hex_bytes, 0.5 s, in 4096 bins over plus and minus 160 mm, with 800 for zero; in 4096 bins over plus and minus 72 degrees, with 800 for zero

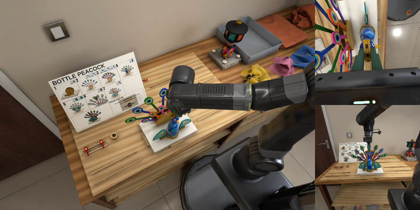R 89 702 399, 0 100 0, 48 0 -88, 14. Base. Camera 944, 1 85 53, 100 -2 0

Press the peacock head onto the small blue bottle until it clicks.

802806808800800800B60800800800
